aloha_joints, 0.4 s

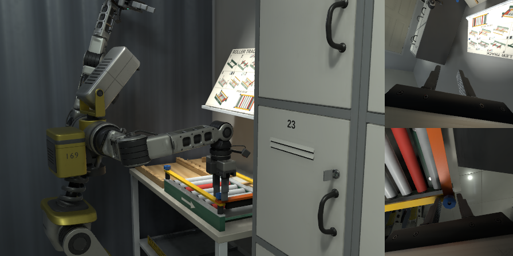R joints 65 106 -58 105 -81 95 6, 283 -523 119, 0 0 -100, -7 -100 0, 38. L joints 168 -7 127 19 114 103 163, 312 43 757, 40 -87 -28, 88 45 -13, 41. Torso joints 357. Camera -464 -1599 551, 51 85 -16, 86 -51 -1
[2.926, -0.124, 2.210, 0.323, 1.983, 1.789, 2.839, 0.37, 1.133, 1.845, -1.016, 1.841, -1.422, 1.666, 0.102, 0.35, 0.357]

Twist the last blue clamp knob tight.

[2.925, -0.123, 2.210, 0.320, 1.983, 1.789, 2.841, 0.37, 1.160, 1.840, -1.035, 1.841, -1.430, 1.677, -0.784, 0.35, 0.356]
